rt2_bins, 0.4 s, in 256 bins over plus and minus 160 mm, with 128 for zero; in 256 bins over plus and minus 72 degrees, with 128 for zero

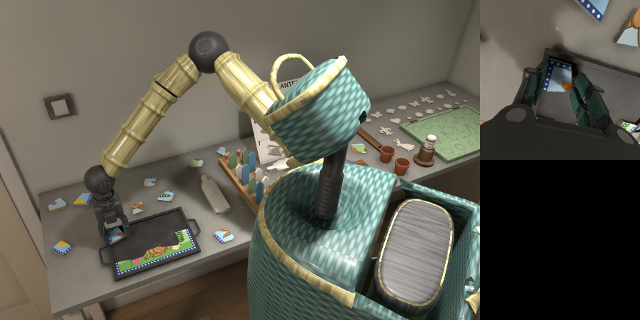R 706 8 39, 0 -1 -100, -60 -80 0, 51. Base. Camera -81 582 1057, 38 -68 -63, -87 -48 -1

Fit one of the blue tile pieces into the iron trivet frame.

0 130 128 127 128 128 128 160 128 128 128
